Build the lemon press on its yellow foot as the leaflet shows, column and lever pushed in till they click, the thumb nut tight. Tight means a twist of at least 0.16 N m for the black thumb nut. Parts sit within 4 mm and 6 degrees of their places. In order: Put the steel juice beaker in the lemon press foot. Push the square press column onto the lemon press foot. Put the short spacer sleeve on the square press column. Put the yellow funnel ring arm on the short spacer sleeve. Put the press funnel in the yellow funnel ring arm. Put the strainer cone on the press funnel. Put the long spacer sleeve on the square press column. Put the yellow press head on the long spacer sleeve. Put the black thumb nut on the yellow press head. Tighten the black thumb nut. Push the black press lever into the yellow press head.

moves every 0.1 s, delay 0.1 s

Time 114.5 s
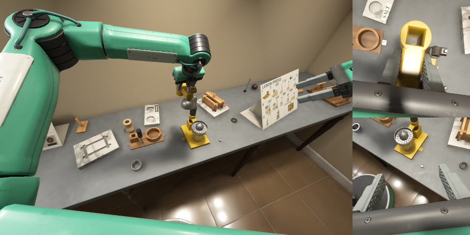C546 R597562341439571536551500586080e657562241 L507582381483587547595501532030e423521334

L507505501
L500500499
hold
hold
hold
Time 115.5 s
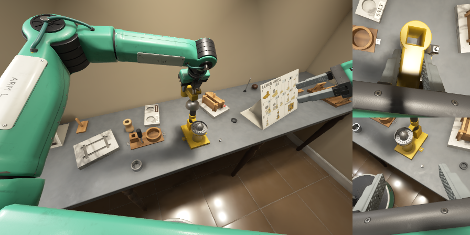C546 R597562341439571536551500586080e657562241 L510585382484587547595500532030e428523335

hold
L510498502
L520499506
L527500507501500500500
L527501507502501499500
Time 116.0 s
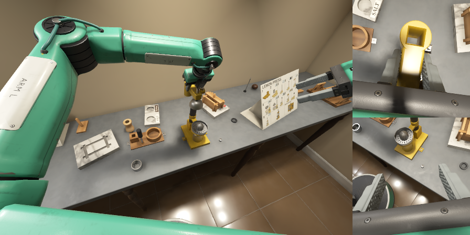C546 R597562341439571536551500586080e657562241 L516586384484587547595501532030e433524336

L520502504
L511502502
L503504500
L500507499
L499510498
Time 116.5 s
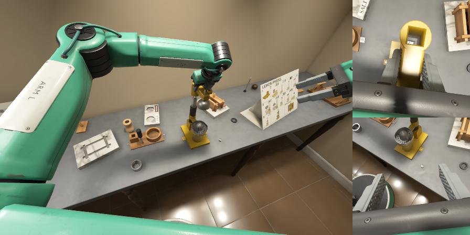C546 R597562341439571536551500586080e657562241 L524589387485586549595499531030e442527336

L499512498
L499512498e505505501
L499509498
L499504498
L498501498500500500500
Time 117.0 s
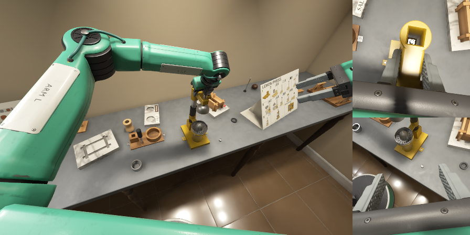C546 R597562341439571536551500586080e657562241 L524596387485586549595500531030e443529337

hold
hold
hold
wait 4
L499506498
L499516498
